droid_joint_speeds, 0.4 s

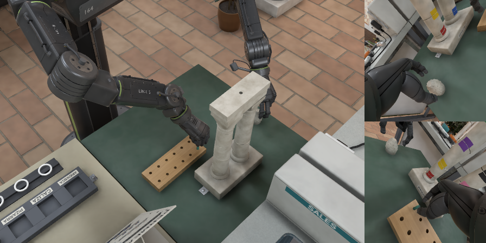R joints 82 22 -124 89 33 -41 88, 547 -44 66, 0 0 -100, 95 33 0, 8, tips 13 25 105, 13 54 106, 5 37 63, -8 34 56, -18 32 50. L joints 71 39 -103 72 74 -25 12, 613 192 66, 0 0 -100, -86 51 0, 56, tips 13 -5 105, 20 -73 106, 6 -74 105, -8 -34 55, -18 -33 50. Torso joints 756. Base. Camera 998 -637 1067, -42 48 -77, 76 66 0

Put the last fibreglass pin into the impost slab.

[-0.09, -0.03, 0.01, -0.10, -0.07, 0.04, 0.01, 0.90, 0.000, 0.000, 0.000, 0.000, 0.000, 0.000, 0.000, 0.000, 0.000, 0.000, 0.000, 0.000, 0.000, 0.000, 0.000, 0.00, 0.00, 0.00, 0.00, 0.00, 0.00, 0.00, 0.30, 0.000, 0.000, 0.000, 0.000, 0.000, 0.000, 0.000, 0.000, 0.000, 0.000, 0.000, 0.000, 0.000, 0.000, 0.000, 0.000, 0.000, 0.000, 0.000]
